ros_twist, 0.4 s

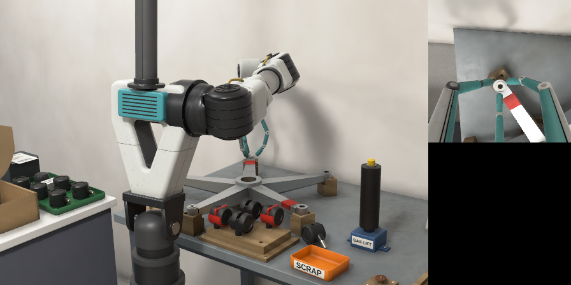R 689 104 88, -2 0 -100, -57 -82 1, 32, tips 0 -22 200, 20 12 199, -19 11 199. Base. Camera -1116 -919 727, 81 52 -28, 54 -84 -4

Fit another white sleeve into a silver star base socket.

twist: {linear: {x: -0.100, y: 0.004, z: 0.059}, angular: {x: 0.00, y: 0.00, z: 0.00}}
gripper: {position: 0.031}
thumb: {thumb_x: 0.000, thumb_y: 0.000, thumb_z: 0.000}
index: {index_x: 0.000, index_y: 0.000, index_z: 0.000}
middle: {middle_x: 0.000, middle_y: 0.000, middle_z: 0.000}
cmd_vel: {linear: {x: 0.000, y: 0.000}, angular: {z: 0.000}}
